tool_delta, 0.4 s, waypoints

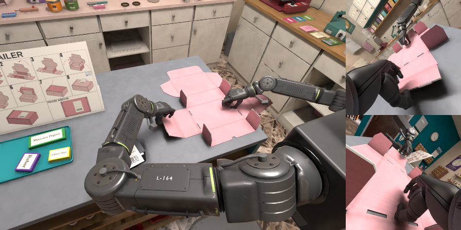R 299 678 662, -32 95 -2, -94 -32 -8, 16, tips 13 19 91, 14 59 91, 5 36 62, -8 34 55, -18 33 50. L 7 638 537, 15 98 14, -74 21 -64, 19, tips 13 -16 91, 14 -58 92, 5 -36 63, -8 -33 55, -18 -32 50. Base. Camera 685, 4 75 66, 100 -5 0

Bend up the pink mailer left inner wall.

R502500510497501500497t504503499i499500501m500500500r500501500l500500500 L511457483521501499490t504489497i500500500m500500500r500500500l501500501 B500500500
